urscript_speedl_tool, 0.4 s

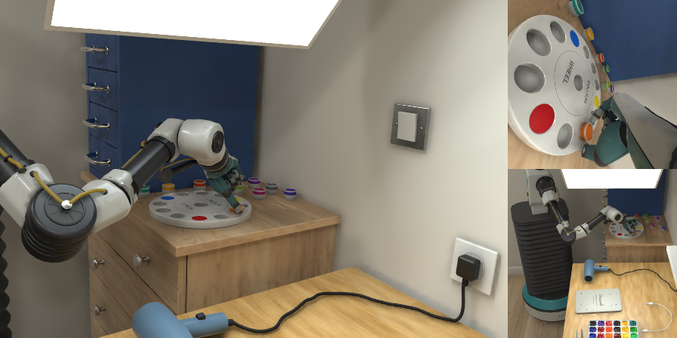R -26 341 1070, 52 84 15, -23 -3 97, 23, tips 15 21 124, 15 73 125, 6 45 64, -10 43 56, -22 41 51. Base. Camera 377, 1 23 97, 100 -5 0

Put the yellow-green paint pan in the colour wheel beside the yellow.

speedl(in_tool([-0.036, 0.067, -0.029, 0.15, 0.20, 0.25]), a=5)
rq_move(191)
set_thumb([0.000, 0.000, 0.000])
set_index([0.000, 0.000, 0.000])
set_middle([0.000, -0.001, 0.018])
set_ring([0.000, -0.001, 0.014])
set_little([0.002, -0.002, 0.013])
set_base([0.000, 0.000, 0.000])
